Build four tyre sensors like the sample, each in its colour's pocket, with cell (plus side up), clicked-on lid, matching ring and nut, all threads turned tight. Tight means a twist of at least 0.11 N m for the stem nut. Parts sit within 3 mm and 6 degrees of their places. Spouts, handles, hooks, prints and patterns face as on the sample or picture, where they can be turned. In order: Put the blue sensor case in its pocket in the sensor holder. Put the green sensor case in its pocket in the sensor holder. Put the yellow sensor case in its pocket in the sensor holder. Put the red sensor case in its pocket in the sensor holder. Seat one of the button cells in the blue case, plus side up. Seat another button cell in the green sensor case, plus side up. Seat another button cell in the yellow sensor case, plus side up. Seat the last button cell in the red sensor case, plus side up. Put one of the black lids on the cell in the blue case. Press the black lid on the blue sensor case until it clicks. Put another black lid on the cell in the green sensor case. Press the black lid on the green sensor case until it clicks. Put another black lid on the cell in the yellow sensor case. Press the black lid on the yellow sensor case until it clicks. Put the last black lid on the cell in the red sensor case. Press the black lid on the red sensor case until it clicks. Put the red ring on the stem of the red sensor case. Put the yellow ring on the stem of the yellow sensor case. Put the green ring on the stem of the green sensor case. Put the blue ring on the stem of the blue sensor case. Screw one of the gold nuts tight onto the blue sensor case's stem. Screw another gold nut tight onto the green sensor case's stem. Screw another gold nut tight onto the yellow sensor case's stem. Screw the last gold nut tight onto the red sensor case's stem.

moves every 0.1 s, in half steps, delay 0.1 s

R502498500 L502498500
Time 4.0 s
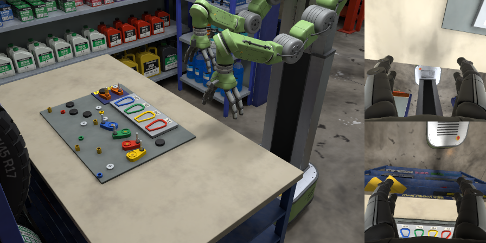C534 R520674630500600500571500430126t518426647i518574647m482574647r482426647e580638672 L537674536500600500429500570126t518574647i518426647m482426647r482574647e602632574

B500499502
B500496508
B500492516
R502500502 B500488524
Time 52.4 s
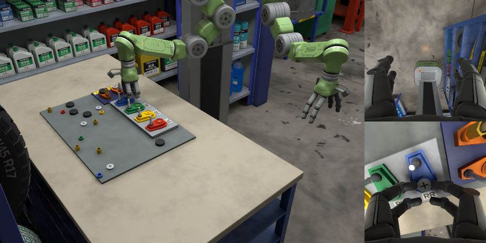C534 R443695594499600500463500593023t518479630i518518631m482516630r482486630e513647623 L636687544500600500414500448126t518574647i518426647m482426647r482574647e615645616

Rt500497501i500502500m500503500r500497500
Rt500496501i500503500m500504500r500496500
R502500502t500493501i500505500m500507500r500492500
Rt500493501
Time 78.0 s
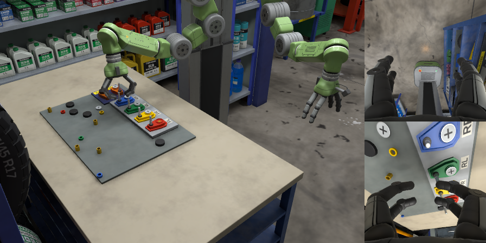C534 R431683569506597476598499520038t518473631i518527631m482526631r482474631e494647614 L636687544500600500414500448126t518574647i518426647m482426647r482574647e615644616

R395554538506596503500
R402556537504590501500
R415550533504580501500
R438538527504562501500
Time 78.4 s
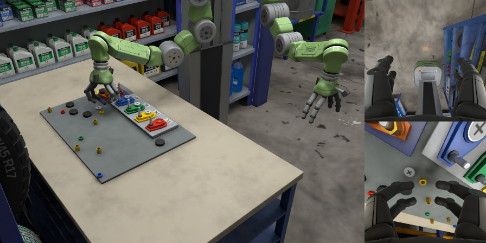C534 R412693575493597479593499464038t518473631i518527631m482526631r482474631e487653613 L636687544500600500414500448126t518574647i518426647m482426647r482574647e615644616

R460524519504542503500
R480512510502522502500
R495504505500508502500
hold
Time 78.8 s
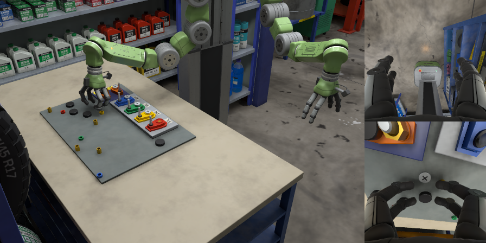C534 R404697578488598483580500440038t518473631i518527631m482526631r482474631e483655613 L636687544500600500414500448126t518574647i518426647m482426647r482574647e615644616

R502500502
R500500502500500500500
R500502502
R502508502
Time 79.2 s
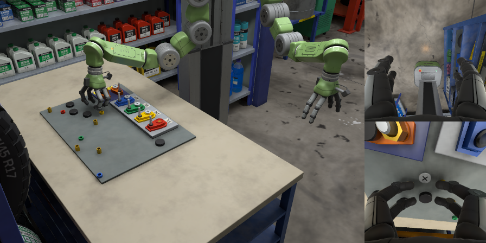C534 R405698578487598483580500440038t518473631i518527631m482526631r482474631e483655613 L636687544500600500414500448126t518574647i518426647m482426647r482574647e615644616

R502514502
R502520502
R502518502
R502516502i500499500m500499500r500501500
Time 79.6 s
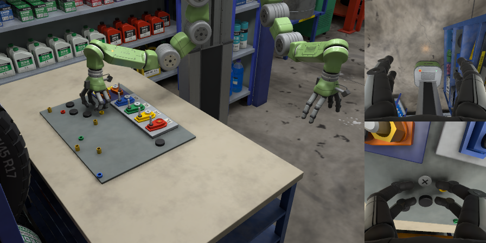C534 R405701578488598483580500440038t518473631i518527631m482526631r482474631e484656613 L636687544500600500414500448126t518574647i518426647m482426647r482574647e615644616

R502512502t500505500i500495500m500495500r500505500
R499508504
Ri500495500m500495500r500505500
Rt500503500i500495500m500495500r500505500
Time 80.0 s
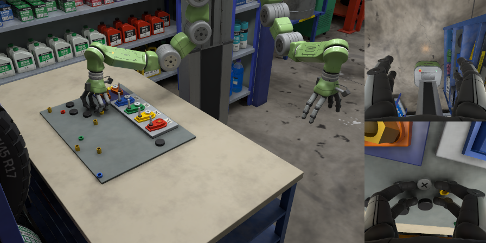C534 R405703578488598483580500440031t518477631i518524630m482522631r482478631e484657613 L636687544500600500414500448126t518574647i518426647m482426647r482574647e615644616

Ri500495500m500496500r500504500
Rt500502500i500496500
R502502502t500503500
R509498498500494500500t500499500i500499500
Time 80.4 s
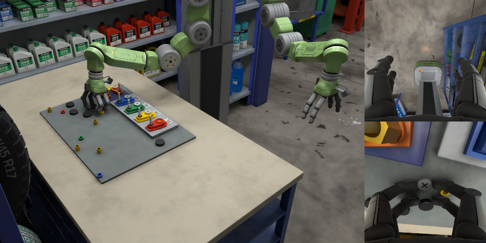C534 R405703579487598483580500440024t518479630i518520630m482518631r482482631e484657613 L636687544500600500414500448126t518574647i518426647m482426647r482574647e615644616

R520490493500484500500t500501499i500496499m500496498r500504498
R538474483500468500500t500502499i500495498m500495498r500505498
R558454470500450500500t500503499m500495498r500505498
R583438460500432500500t500503499i500496499
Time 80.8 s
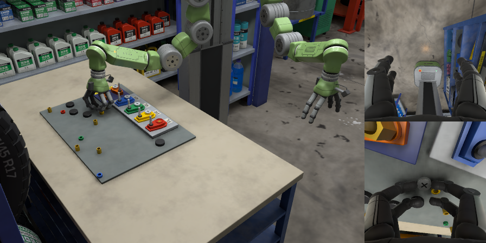C534 R412698575491598481591500458023t518479630i518518630m482514629r482486629e487656613 L635687544500600500414500448126t518574647i518426647m482426647r482574647e615644616

R600426451500418500500t500504499i500496499m500497500r500503500
R609420449500410498500t500505499i500495499m500497500
R611420449498410498500i500494498r500502500
R611426451498410498500t500503499i500495498m500499500
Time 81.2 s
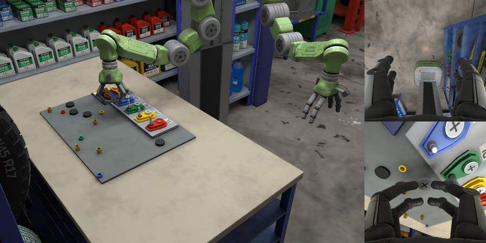C534 R434683564503598480598501517022t518481631i518518631m482511629r482489629e495649612 L636687544500600500414500448126t518574647i518426647m482426647r482574647e615644616

R612434454500408498500m500501501r500499501
R612452456500408498500t500502499i500496499m500502501r500498501
R610474457500408498500i500497499m500503501
R607502459500408498500t500502499r500498501e523480494
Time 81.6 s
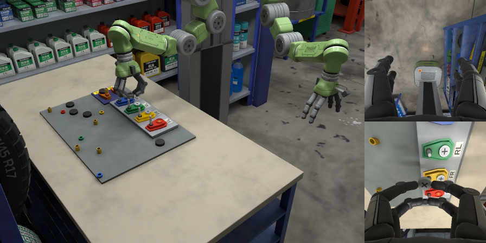C534 R454674556513598485574501568022t518480631i518518631m482512629r482488629e500640612 L636687544500600500414500448126t518574647i518426647m482426647r482574647e615644616

R605526460500410498500e520502491
R596546465500416498500e518514491
R583554471500424498500t500501499r500499500e514520492 Le500498498
R561554479498442498500i500498499
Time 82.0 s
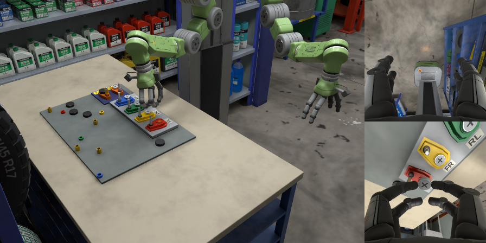C534 R475680548519598496520500598023t518480631i518519631m482513630r482487630e505638611 L636687544500600500414500448126t518574647i518426647m482426647r482574647e615644616

R539548489498462498500
R521536496498480498500
R508524499m500501500
R502512502
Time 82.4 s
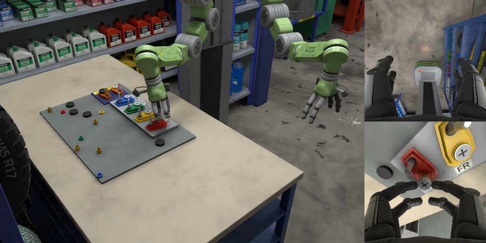C534 R482689545521598501495500600023t518480631i518519631m482513630r482486630e506643610 L636687544500600500414500448126t518574647i518426647m482426647r482574647e615644616

hold
hold
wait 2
R499504504
R499512506e503500505
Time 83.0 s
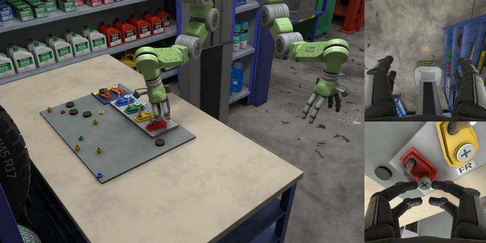C534 R482690545521598501496500600023t518480631i518519631m482514630r482486630e506644610 L636687544500600500414500448126t518574647i518426647m482426647r482574647e615644616

R499516506
R499514504
R500512502500500502500
R502506502t500501500
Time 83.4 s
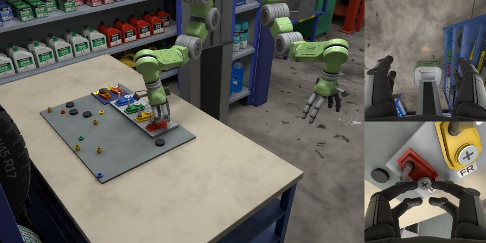C534 R482694545521598501496500600023t518480631i518519631m482514630r482486630e507644611 L636687544500600500414500448126t518574647i518426647m482426647r482574647e615644616

Ri500499500
Rt500499500i500500501
R502500502t500498500i500501500m500502500r500498500
Rt500497501i500502500m500503500r500497500
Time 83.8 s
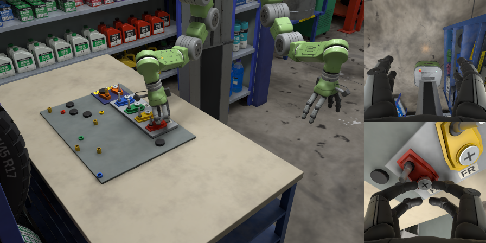C534 R482694545520598501496500600024t518480630i518520631m482514630r482486630e507645611 L636687544500600500414500448126t518574647i518426647m482426647r482574647e615644616

Rt500496501i500503499m500504500r500496500
Rt500495500i500506499m500508500r500492500
Rt500497500i500504499m500508500r500492500
Rt500499500i500502500
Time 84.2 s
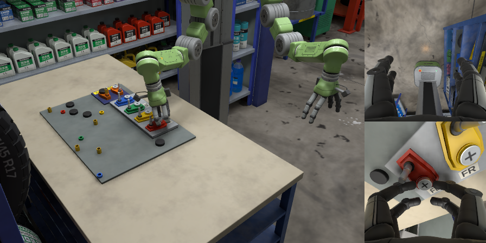C534 R482694545520598501496500600031t518476631i518523631m482519630r482482630e507645611 L636687544500600500414500448126t518574647i518426647m482426647r482574647e615644616

hold
R499496504t500501500
R500490502m500500501
R502484502t500507500i500496500m500496501r500504501
